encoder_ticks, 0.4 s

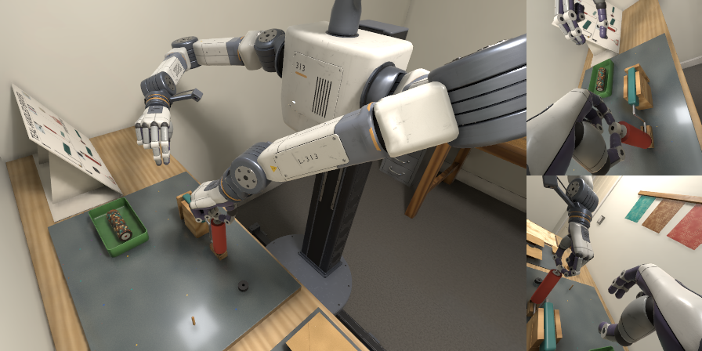R joints 61 68 -69 121 104 -20 -27, 501 -120 229, 29 50 -82, 41 71 57, 46, tips 15 16 125, 24 77 126, 7 77 126, -10 40 66, -22 39 59. L joints -59 147 43 116 101 -17 5, 477 63 154, 0 0 -100, -42 91 0, 5, tips 17 -33 106, 18 -61 107, 6 -45 63, -10 -43 56, -22 -42 51. Torso joints 713. Base. Camera 705 472 647, -52 -59 -62, -77 64 4
2748,2827,1262,3427,3230,1816,1741,46,15,16,125,24,77,126,7,77,126,-10,40,66,-22,39,59,1379,3721,2532,3366,3193,1852,2107,5,17,-33,106,18,-61,107,6,-45,63,-10,-43,56,-22,-42,51,713,0,0,2048

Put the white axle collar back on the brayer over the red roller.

2748,2827,1263,3427,3231,1816,1741,46,15,16,125,24,77,126,7,77,126,-10,41,65,-21,39,58,1357,3717,2539,3363,3151,1851,2136,0,18,-39,104,19,-55,105,6,-45,63,-11,-42,56,-22,-42,51,712,0,0,2048
